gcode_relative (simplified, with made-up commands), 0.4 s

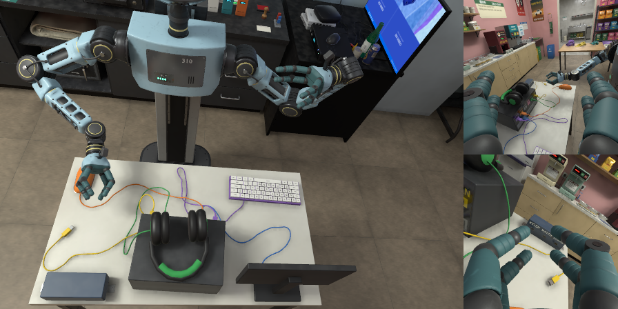R 511 -216 143, 97 19 -15, 24 -84 49, 25, tips 19 -21 131, 19 20 131, -19 20 131, -19 -20 131. L 295 344 483, 40 -91 -7, -91 -39 -14, 112, tips 19 66 131, 19 -66 131, -19 -66 131, -19 66 131. Base. Camera 959 55 1084, -56 15 -82, 2 99 17

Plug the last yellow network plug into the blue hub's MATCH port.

T1 G91 G1 X7.0 Y-9.7 Z-1.0 A-21.7 B-2.2 C15.6 S25.6
T2 G91 G1 X0.0 Y-0.3 Z0.1
